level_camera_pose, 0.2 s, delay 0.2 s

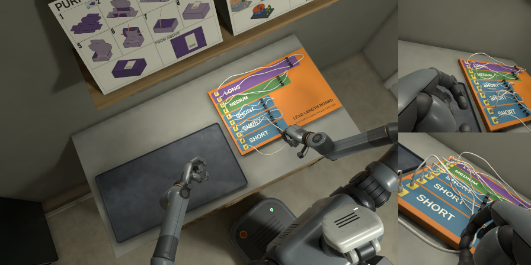R 332 1433 385, -14 99 -10, -50 2 87, 0, tips 18 38 108, 24 51 110, 6 45 63, -14 42 56. L -36 1311 233, 83 53 18, 33 -20 -92, 9, tips 17 -28 107, 26 -64 109, 6 -43 74, -13 -41 66. Base. Camera 1508, -5 96 29, 100 5 0
R583858346486599490450502587000t500500500i500500500m500500500r500500500 L491828308583553518533480408009t500500500i500500500m500500500r500500500 B500500500

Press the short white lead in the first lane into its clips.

R586859358491599495466501594000t501509495i499492494 L491828308583553518533480408010m500499499
